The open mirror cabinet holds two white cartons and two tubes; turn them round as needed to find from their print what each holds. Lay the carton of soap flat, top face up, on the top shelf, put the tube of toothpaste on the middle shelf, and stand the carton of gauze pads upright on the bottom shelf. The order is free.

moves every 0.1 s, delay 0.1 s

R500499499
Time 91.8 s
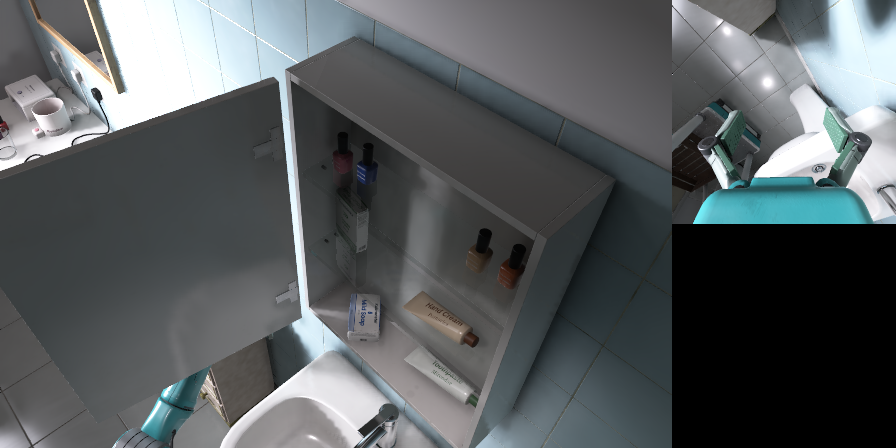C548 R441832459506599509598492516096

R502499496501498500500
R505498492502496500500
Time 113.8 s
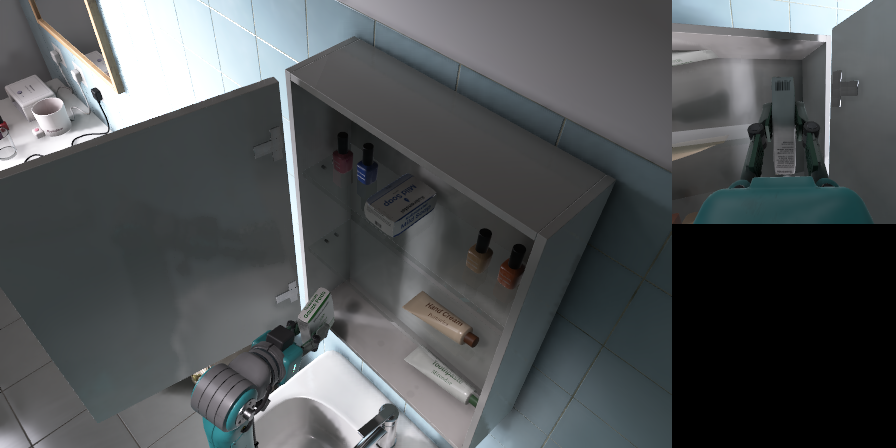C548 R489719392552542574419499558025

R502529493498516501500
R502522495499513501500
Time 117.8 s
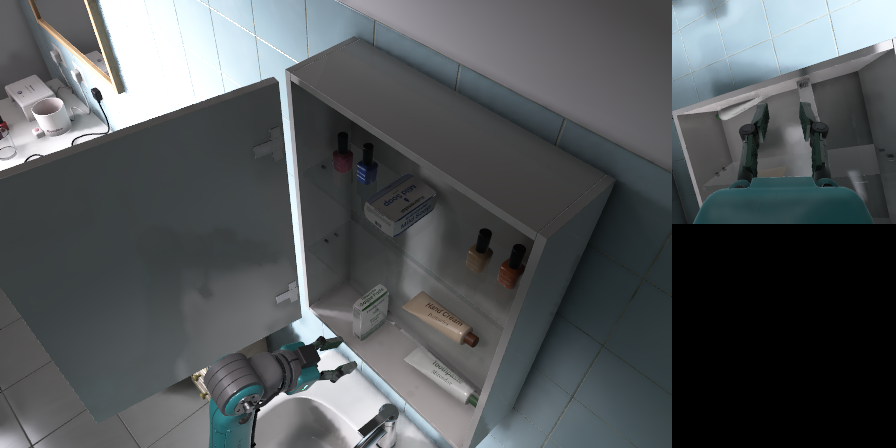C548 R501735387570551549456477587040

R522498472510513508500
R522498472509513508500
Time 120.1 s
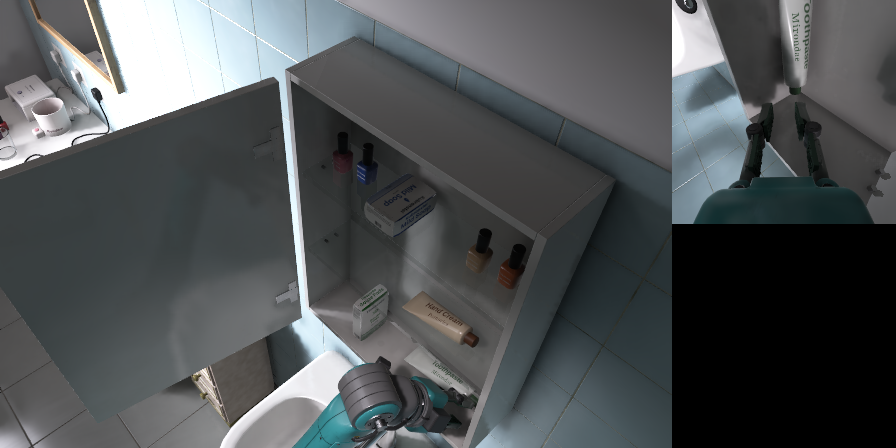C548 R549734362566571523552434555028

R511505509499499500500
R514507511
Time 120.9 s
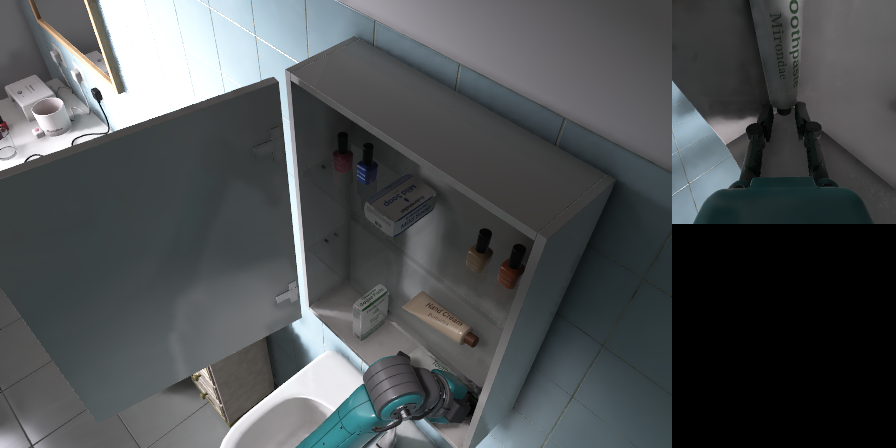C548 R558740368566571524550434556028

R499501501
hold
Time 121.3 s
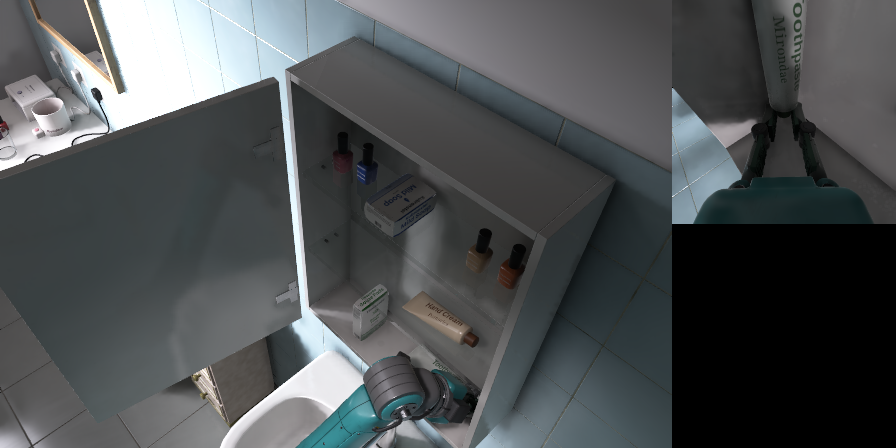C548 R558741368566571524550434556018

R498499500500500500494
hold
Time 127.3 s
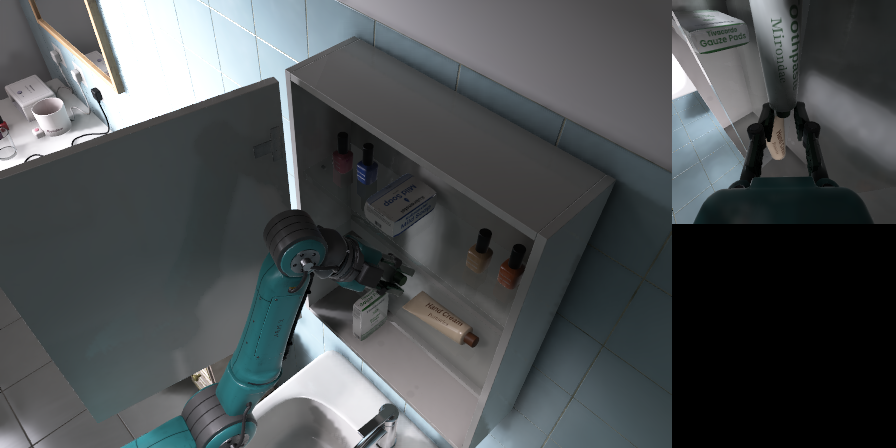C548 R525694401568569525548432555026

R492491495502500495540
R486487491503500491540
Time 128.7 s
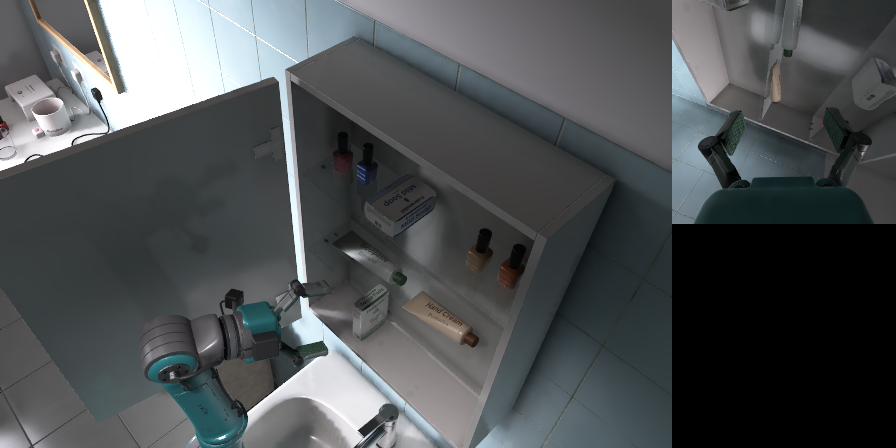C548 R495686377592520534505408539096

hold
hold
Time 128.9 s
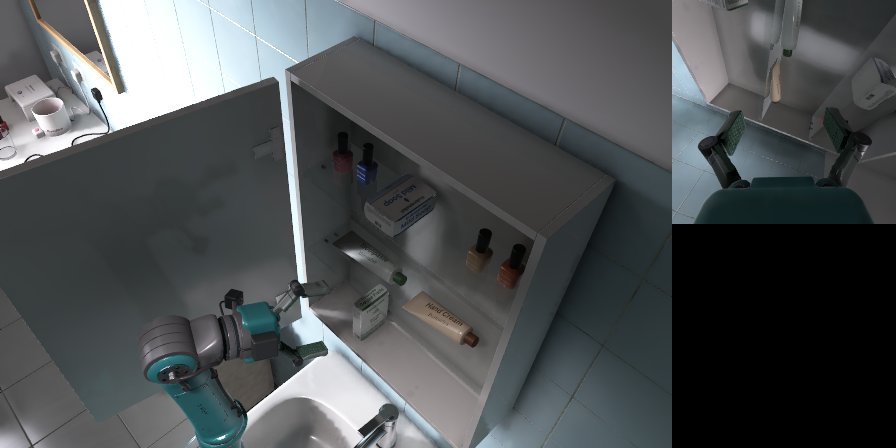C548 R495686377592520534505408539096

hold
hold
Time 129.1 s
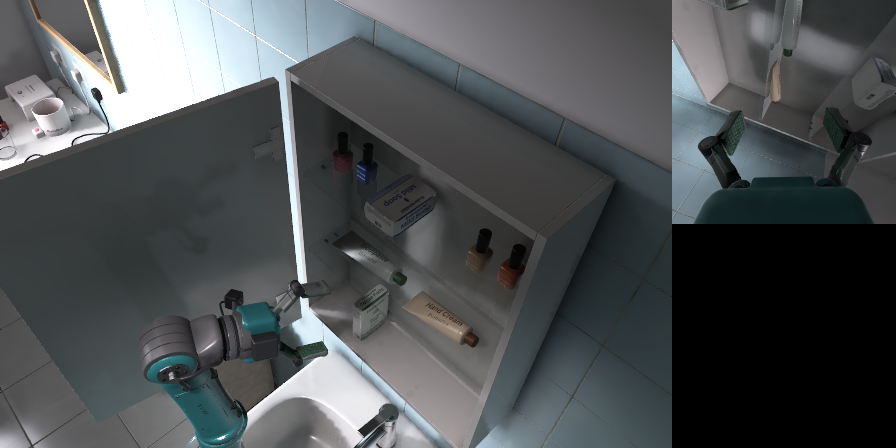C548 R495686377592520534506408539096

hold
hold
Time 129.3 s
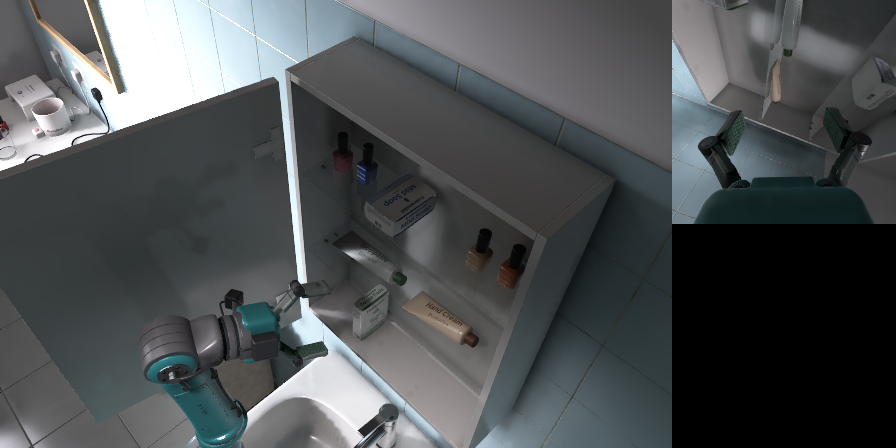C548 R495686377592520534506408539096

hold
hold
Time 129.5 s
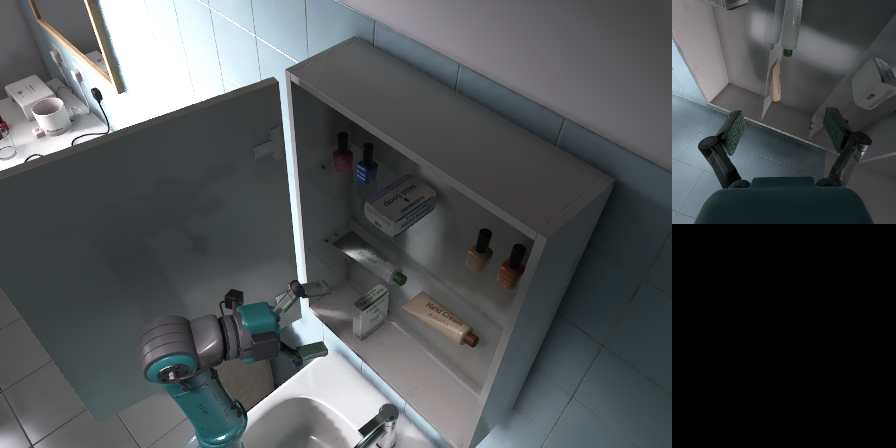C548 R495686377592520534506408539096

done
